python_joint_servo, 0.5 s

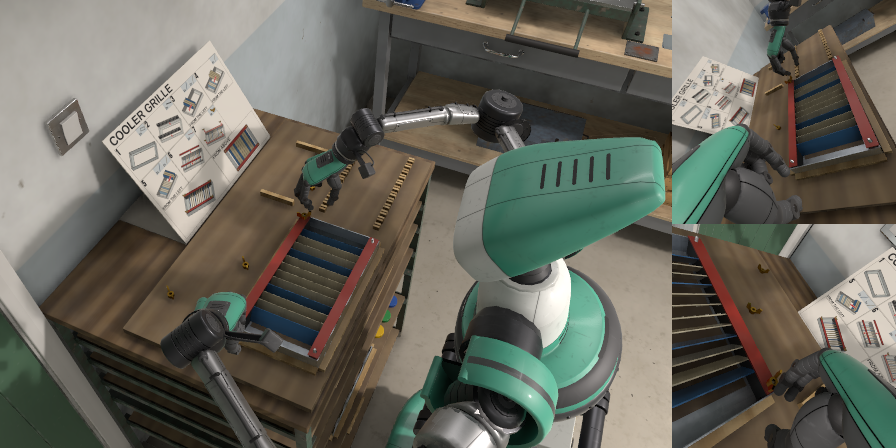R joints 95 65 -75 115 81 -65 19, 521 -177 92, 0 0 -100, 84 54 0, 32, tips 15 23 124, 23 69 125, 6 71 126, -10 40 66, -21 39 60. L joints 125 73 -94 100 128 -78 -40, 471 256 201, 0 -6 -100, -33 94 -5, 12, tips 15 -28 124, 15 -66 126, 7 -44 74, -10 -40 66, -21 -39 60. Torso joints 201. Base. Camera 121 662 1080, 26 -60 -75, -91 -41 1
right.servo_j([1.652, 1.129, -1.305, 2.003, 1.409, -1.136, 0.327])
right.gripper.move(0.032)
right.move_thumb(0.015, 0.023, 0.124)
right.move_index(0.023, 0.069, 0.125)
right.move_middle(0.006, 0.071, 0.126)
right.move_ring(-0.010, 0.040, 0.066)
right.move_little(-0.021, 0.039, 0.060)
left.servo_j([2.189, 1.280, -1.643, 1.746, 2.233, -1.366, -0.705])
left.gripper.move(0.012)
left.move_thumb(0.015, -0.028, 0.124)
left.move_index(0.015, -0.066, 0.126)
left.move_middle(0.007, -0.044, 0.074)
left.move_ring(-0.010, -0.040, 0.066)
left.move_little(-0.021, -0.039, 0.060)
torso.move(0.201)
base.move(0.000, 0.000, 0.000)

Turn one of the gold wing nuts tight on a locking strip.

right.servo_j([1.644, 1.008, -1.329, 1.905, 1.486, -1.098, 0.136])
right.move_index(0.024, 0.070, 0.125)
right.move_ring(-0.010, 0.040, 0.065)
left.servo_j([2.187, 1.280, -1.645, 1.748, 2.232, -1.363, -0.706])
left.move_thumb(0.015, -0.027, 0.124)
left.move_index(0.015, -0.066, 0.125)
left.move_ring(-0.010, -0.041, 0.066)
torso.move(0.202)
base.move(0.000, 0.000, 0.001)
